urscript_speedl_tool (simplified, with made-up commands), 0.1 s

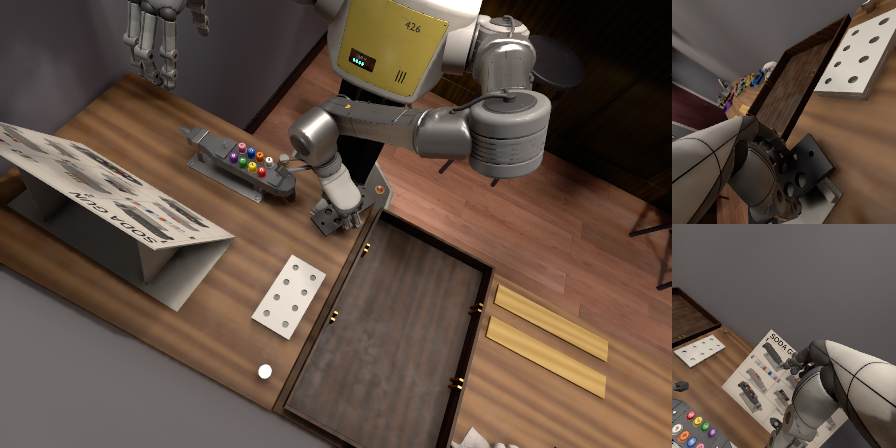R -152 392 449, 0 100 0, -35 0 -94, 104, tips 9 -10 133, 25 112 135, 7 113 135, -11 113 131. L 150 735 381, 18 97 15, -65 0 76, 57, tips 12 -12 134, 26 -85 136, 7 -85 135, -11 -43 70. Base. Camera 766, 17 89 42, 98 -19 0

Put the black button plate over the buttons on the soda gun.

right: speedl(in_tool([0.000, 0.000, 0.000, 0.00, 0.00, 0.00]), a=5)
right: rq_move(0)
right: set_thumb([0.000, 0.000, 0.000])
right: set_index([0.000, 0.000, 0.000])
right: set_middle([0.000, 0.000, 0.000])
right: set_ring([0.000, 0.000, 0.000])
left: speedl(in_tool([0.000, 0.000, 0.000, 0.00, 0.00, 0.00]), a=5)
left: rq_move(154)
left: set_thumb([0.001, -0.020, 0.001])
left: set_index([0.000, 0.018, 0.000])
left: set_middle([0.000, 0.018, -0.002])
left: set_ring([0.000, 0.000, -0.016])
set_base([0.000, 0.000, 0.00])
